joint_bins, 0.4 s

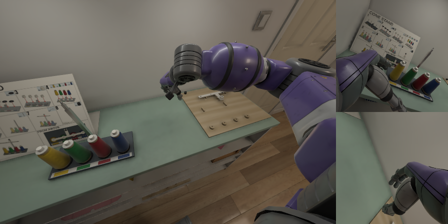R joints 103 63 -72 129 45 -88 39, 501 -255 192, 11 -41 -91, 97 25 0, 52, tips 15 13 124, 24 80 125, 7 81 126, -10 40 66. L joints 132 120 -119 115 143 -41 -9, 355 358 175, 15 -85 -50, -99 -17 0, 96, tips 15 12 123, 21 -106 124, 4 -106 125, -13 -107 122. Torso joints 409. Base. Head -29 46. Camera 165 -39 490, 61 -34 -72, -48 -87 0

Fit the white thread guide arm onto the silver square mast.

115 148 136 111 130 132 156 138 128 128 128 128 128 128 128 128 128 128 128 128 128 128 128 128 128 128 128 255 128 128 128 128 128 128 128 128 128 128 128 128 128 128 128 128 128 128
